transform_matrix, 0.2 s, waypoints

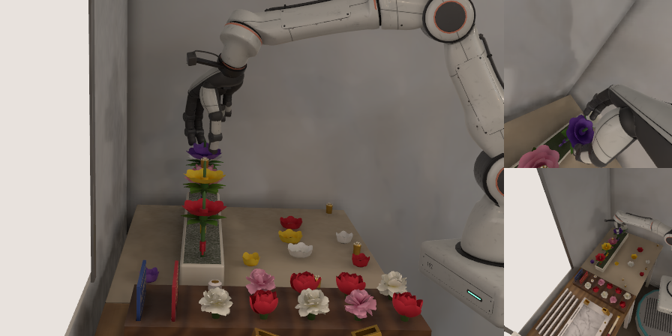R 624 -366 221, 0 0 -100, 17 -99 0, 69, tips 21 21 177, 34 112 178, 9 111 178, -14 58 91, -31 56 81. Base. Camera 1030 1157 553, -32 -92 -24, -95 31 5
matrix: 0.985 0.172 0.000 0.624 0.172 -0.985 -0.003 -0.366 -0.001 0.003 -1.000 0.221; gripper: 0.069; thumb: 0.021 0.021 0.177; index: 0.034 0.112 0.178; middle: 0.009 0.111 0.178; ring: -0.014 0.058 0.091; little: -0.031 0.056 0.081
base: 0.000 0.000 0.000

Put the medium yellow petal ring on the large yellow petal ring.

middle: 0.009 0.112 0.178; ring: -0.015 0.058 0.093; little: -0.031 0.056 0.083
